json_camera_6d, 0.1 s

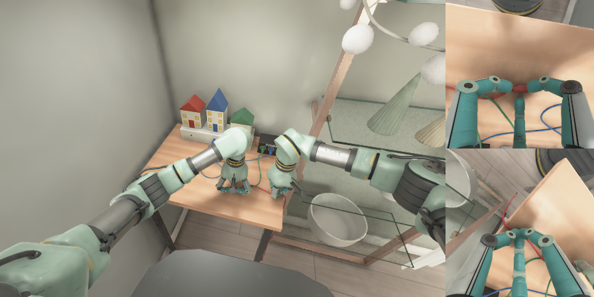R 196 163 696, 1 73 69, -100 -4 6, 0, tips 0 -7 146, 5 2 147, -5 2 147. L 41 150 714, 0 73 68, -92 27 -29, 28, tips 0 22 132, 19 -11 132, -19 -11 133. Base. Head 12 43. Camera 612, 0 -73 -69
{"right": {"position": [0.196, 0.163, 0.696], "rotation": [-0.073, 0.684, -0.726, -0.997, -0.040, 0.063], "gripper": 0.000, "thumb": [0.000, -0.007, 0.146], "index": [0.005, 0.002, 0.147], "middle": [-0.005, 0.002, 0.147]}, "left": {"position": [0.041, 0.150, 0.714], "rotation": [0.394, 0.628, -0.671, -0.919, 0.271, -0.286], "gripper": 0.028, "thumb": [0.000, 0.022, 0.132], "index": [0.019, -0.011, 0.132], "middle": [-0.019, -0.011, 0.133]}, "base": [0.000, 0.000, 0.000], "head": [0.211, 0.752]}

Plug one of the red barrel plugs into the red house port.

{"right": {"position": [0.195, 0.165, 0.698], "rotation": [-0.071, 0.683, -0.727, -0.997, -0.041, 0.059], "gripper": 0.011, "thumb": [0.000, 0.007, 0.138], "index": [-0.015, -0.009, 0.133], "middle": [0.015, -0.008, 0.133]}, "left": {"position": [0.040, 0.158, 0.722], "rotation": [0.384, 0.632, -0.673, -0.923, 0.264, -0.280], "gripper": 0.028, "thumb": [0.000, 0.022, 0.132], "index": [0.019, -0.011, 0.132], "middle": [-0.019, -0.011, 0.133]}, "base": [0.000, 0.000, 0.000], "head": [0.210, 0.752]}
